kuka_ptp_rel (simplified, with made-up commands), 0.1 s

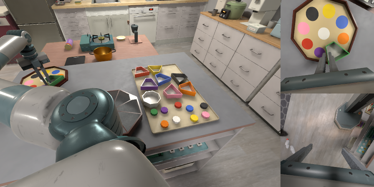R joints -13 125 28 117 -55 84 -142, 437 -394 295, 0 0 -100, 0 100 0, 128. L joints 95 137 -91 69 85 -91 -141, -122 881 42, 0 0 -100, 96 29 0, 12. Torso joints 646. Base. Head 62 44. Camera 89 74 537, 34 63 -70, 88 -47 0

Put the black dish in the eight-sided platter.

L: PTP_REL {A1 -1.17, A2 0.00, A3 1.48, A4 0.61, A5 0.59, A6 -0.98, A7 0.57}
